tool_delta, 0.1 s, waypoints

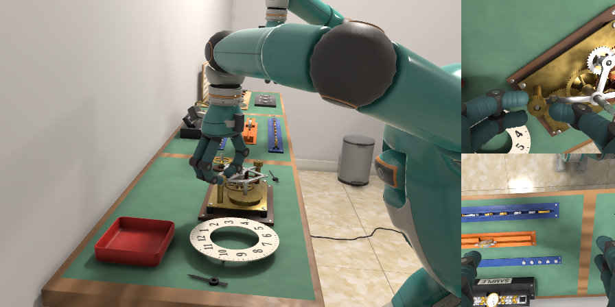R 124 143 1235, 0 100 0, -8 0 -100, 126, tips 0 -75 146, 12 74 147, -12 74 147. L -3 286 755, 0 100 1, 67 -1 74, 20, tips 0 19 129, 12 -18 131, -12 -18 131. Base. Camera 355, 1 30 96, 100 -5 0

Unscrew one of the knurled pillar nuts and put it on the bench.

R500500500 L499499500500500578501i500499501m500501500 B501501500
